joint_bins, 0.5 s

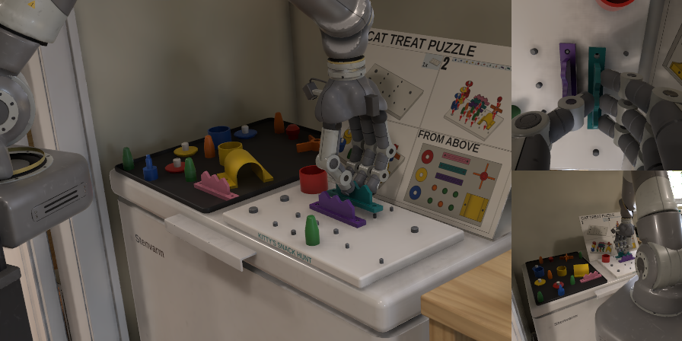R joints 38 32 -14 102 -5 56 -50, 417 -417 76, 0 0 -100, 93 -38 0, 3, tips 0 -14 176, 30 11 179, 0 12 178, -30 12 178. Torso joints 743. Base. Camera -755 -1031 591, 77 53 -35, 54 -84 -9

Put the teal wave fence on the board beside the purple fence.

129 131 129 129 130 124 127 0 128 128 128 128 128 128 128 128 128 128 128 128 128 128 128 128
